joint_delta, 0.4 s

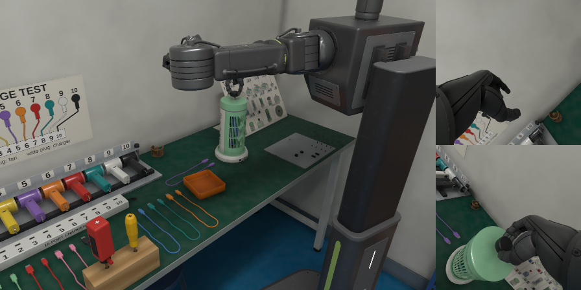R joints 75 10 -89 88 45 -66 58, 540 98 1102, 0 0 -100, 89 45 0, 26, tips 12 20 104, 20 59 105, 4 59 105, -8 35 47, -18 35 43. L joints 78 97 -84 130 33 -43 66, 487 386 1230, 42 4 -91, -90 -8 -42, 23, tips 13 -15 104, 13 -64 105, 6 -37 62, -8 -33 55, -18 -33 50. Torso joints 917. Base. Camera -588 836 1582, 76 -45 -48, -50 -87 2

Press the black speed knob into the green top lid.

R496503500501494507502485t502523493i498486496m500488496r500499501l500500500 L500500500499500501500501t500500500i500500500m500500500r500500500l500500499 B500500500
